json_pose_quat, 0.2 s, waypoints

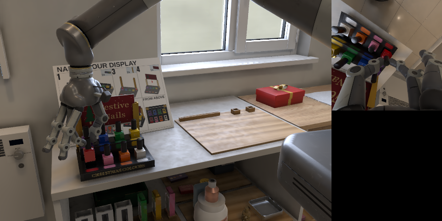R 521 518 916, -2 2 -100, -62 78 3, 10, tips 0 -18 175, 30 95 176, 0 15 178, -30 103 173. Camera -232 450 1260, 92 -20 -34, -21 -98 -1
{"arm": {"position": [0.521, 0.518, 0.916], "rotation": [0.006, 0.328, -0.945, -0.014], "gripper": 0.010, "thumb": [0.000, -0.018, 0.175], "index": [0.030, 0.095, 0.176], "middle": [0.000, 0.015, 0.178], "ring": [-0.030, 0.103, 0.173]}}

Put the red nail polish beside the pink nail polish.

{"arm": {"position": [0.521, 0.516, 0.905], "rotation": [0.004, 0.324, -0.946, -0.018], "gripper": 0.000, "thumb": [0.000, 0.008, 0.162], "middle": [0.000, -0.026, 0.154], "ring": [-0.030, 0.108, 0.170]}}
